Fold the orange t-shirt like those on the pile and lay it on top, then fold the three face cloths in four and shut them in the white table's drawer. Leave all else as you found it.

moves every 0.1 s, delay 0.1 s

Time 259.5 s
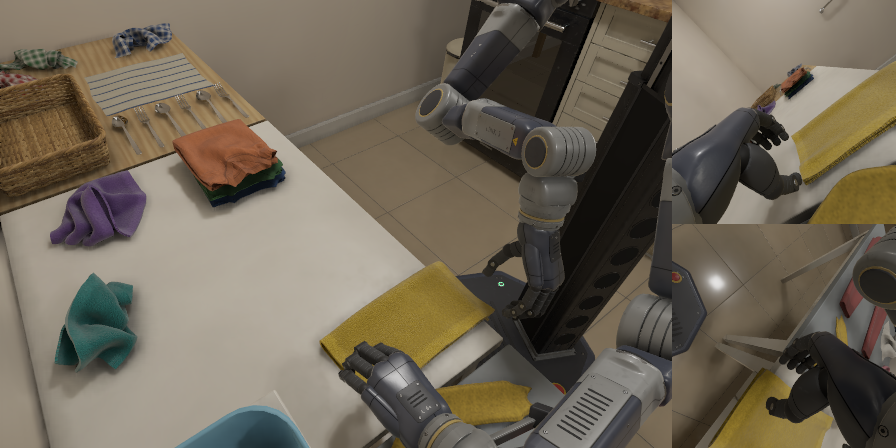C545 R569641358454588512551537423050t515514624i521579625m504579625r487580622l473582609e556611438 L516641318469587539546550426050t515485624i521421626m504421625r487420622l473418609e602615320

R497492504495508493500 L503492504502496501500
R496491506495509492500 L502492506501496500500
R494490508495510492500 L502491508501496500500
R493490509494510492500 L503491510501496500500
R491490511494510492500 L503490512501495501500
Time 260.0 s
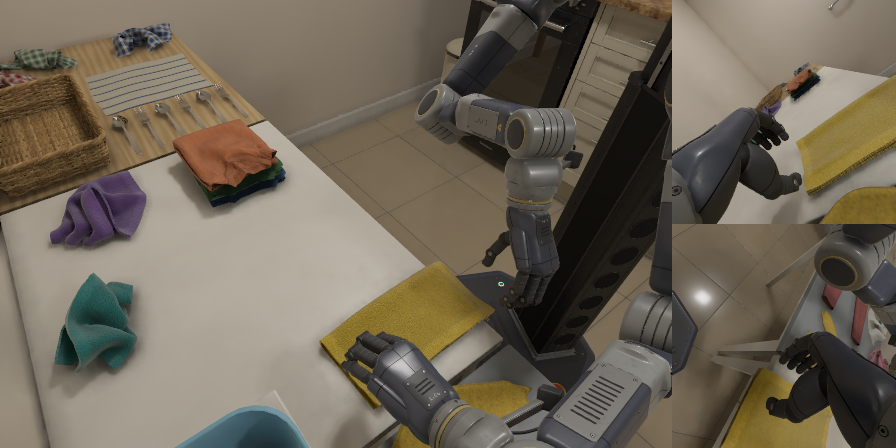C545 R567636360467594511544525414050t515514624i521579625m504579625r487580622l473582609e556614443 L517637320466586539550552430050t515485624i521421626m504421625r487420622l473418609e605618323

R490490513494510491500 L502490514502495501500
R489491515494510491500 L502490515502496500500
R488491516494510491500 L502490516501496500500
R486491517494510491500 L502490518501495501500
R486491519494510491500 L502491519501495501500e508508514
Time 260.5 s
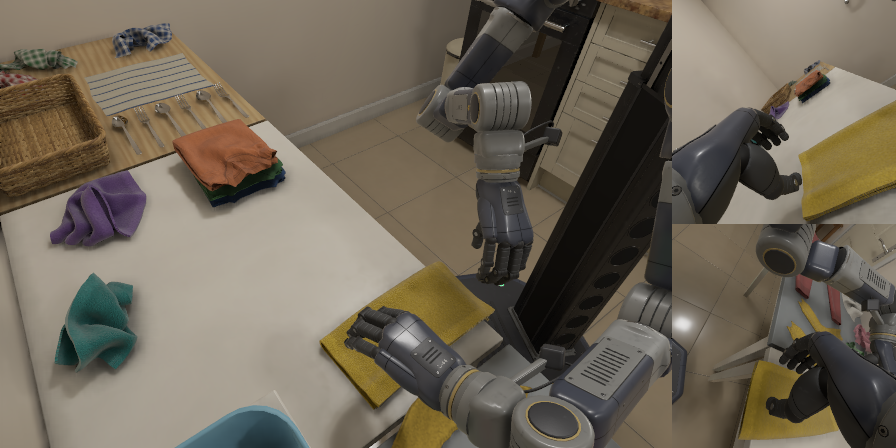C545 R562632366485599503529507405050t515514624i521579625m504579625r487580622l473582609e559620453 L517632327463584538555554436050t515485624i521421626m504421625r487420622l473418609e609623330

R486492520494511491500 L502492519501495500500
R485492520494511491500 L503492520502496500500
R485493520494510491500 L503493521502496501500
R485495520495510491500 L502494521501495501500
R486496519495511491500 L502495521501495500500
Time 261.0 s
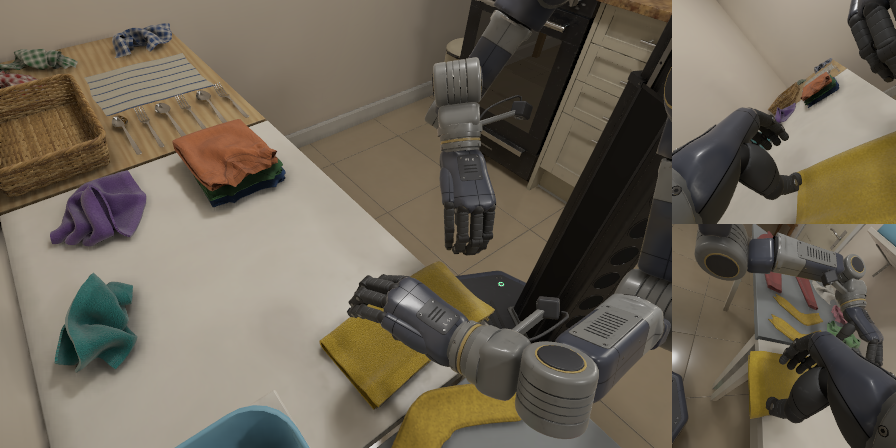C545 R554627376503600492509492401050t515514624i521579625m504579625r487580622l473582609e566625464 L518627338458583537560556443050t515485624i521421626m504421625r487420622l473418609e613627339

R486497519494511491500 L503497520502495500500
R486499519493511494500 L503498520502495501500
R488500518493512499500 L503499520501495502500
R490501517493513503500 L503501520501495503500
R491501517493513506500 L504502519502494503500
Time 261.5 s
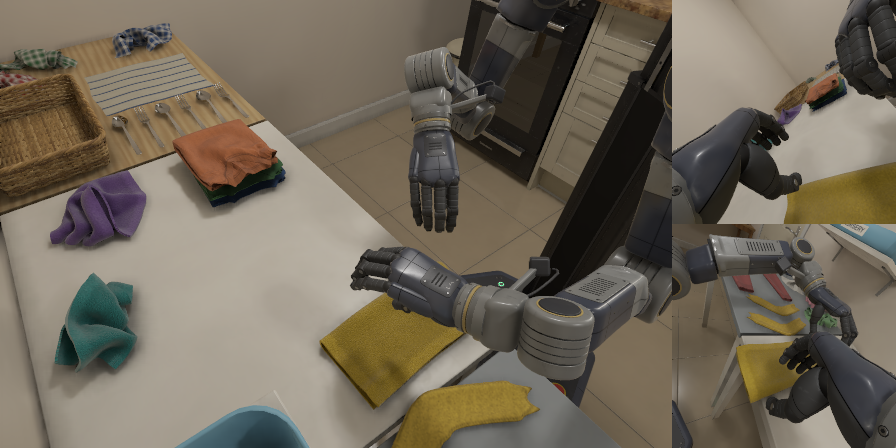C545 R546626386512597478486480403050t515514624i521579625m504579625r487580622l473582609e578630470 L519626348453581535565558451050t515485624i521421626m504421625r487420622l473418609e615631354

R490502518493514508500 L504502520502494503500
R490503518493514508500 L504502520501494504500
R490504517493513507500 L504503520501494504500
R490505516493513507500 L503505521501495503500
R490506517493513508500 L503506521501495503500e501490545
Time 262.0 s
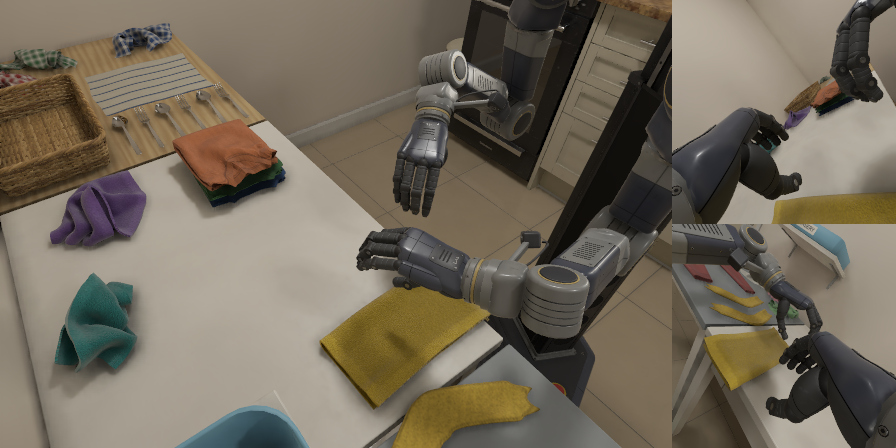C545 R540628395492593464466464413050t515514624i521579625m504579625r487580622l473582609e603632473 L520627359444577531566564461050t515485624i521421626m504421625r487420622l473418609e618632377

R491506516493512507500 L504506520502494503500
R491506516494512507500 L504506520502495503500
R490507516494512507500 L504507521501495502500
R491508515494512506500 L504507520501495502500
R491509514494511506500e527487495 L504507519501495503500
